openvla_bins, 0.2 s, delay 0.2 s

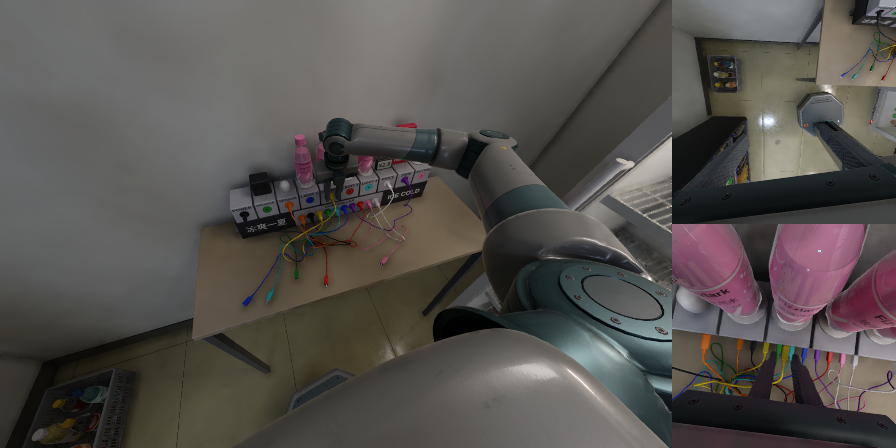R -13 -96 784, -7 46 89, 95 -23 20, 27. L -583 98 151, 8 71 70, 88 -38 28, 128. Base. Head -27 50. Camera 684, 0 -64 -76

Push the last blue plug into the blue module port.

112 157 103 130 98 95 53 128 128 128 128 128 128 255 128 128 128 128 128
